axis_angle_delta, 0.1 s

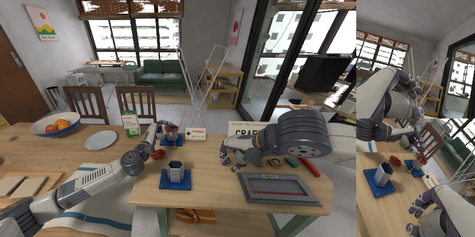R 427 -142 1021, 0 0 -100, 84 54 0, 16, tips 15 31 125, 24 63 126, 7 62 126, -10 40 66, -21 39 59. L 632 74 1003, 62 -73 -29, -71 -36 -60, 19, tips 15 -30 125, 24 -63 125, 6 -64 125, -10 -40 66, -22 -39 60. Camera 139 6 1370, 85 6 -53, 7 -100 0

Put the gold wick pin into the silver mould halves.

right position: 0.0 0.0 0.0; rotation: -0.39 -0.86 0.32 0.1; gripper: 1.6; thumb: 0.0 0.0 0.0; index: 0.1 0.0 0.0; middle: 0.0 0.0 0.0; ring: 0.0 0.0 0.0; little: 0.0 0.0 0.0
left position: 0.6 0.2 0.2; rotation: -0.87 0.42 0.26 9.5; gripper: 1.9; thumb: 0.0 0.0 0.0; index: 0.0 0.0 0.0; middle: 0.1 -0.1 0.0; ring: 0.0 0.0 0.0; little: 0.0 0.0 0.0
